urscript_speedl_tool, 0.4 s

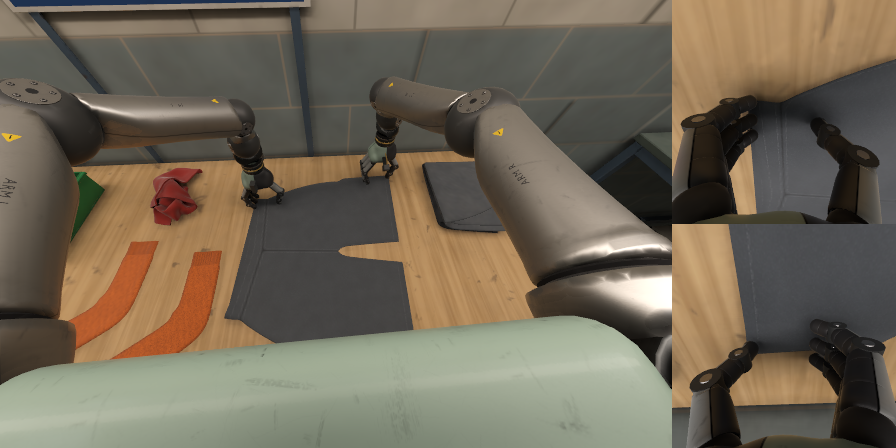R 151 594 594, 0 100 0, -100 0 -9, 59, tips 0 -40 145, 23 38 147, 0 38 147, -23 38 147. L -236 597 480, -2 100 0, 100 2 -1, 62, tips 0 41 145, 23 -39 146, 0 -39 146, -23 -39 146. Base. Head -5 57. Camera 620, 0 84 54, 100 0 0

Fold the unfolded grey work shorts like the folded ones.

speedl(in_tool([0.000, 0.002, 0.005, 0.00, 0.00, 0.00]), a=5) # right
rq_move(135) # right
set_thumb([0.000, 0.000, 0.000]) # right
set_index([0.000, 0.000, 0.000]) # right
set_middle([0.000, 0.000, 0.000]) # right
set_ring([0.000, 0.000, 0.000]) # right
speedl(in_tool([0.000, 0.000, 0.004, 0.00, 0.00, 0.00]), a=5) # left
rq_move(129) # left
set_thumb([0.000, 0.000, 0.000]) # left
set_index([0.000, 0.000, 0.000]) # left
set_middle([0.000, 0.000, 0.000]) # left
set_ring([0.000, 0.000, 0.000]) # left
set_base([0.000, 0.000, 0.000])
set_head([0.00, 0.00])
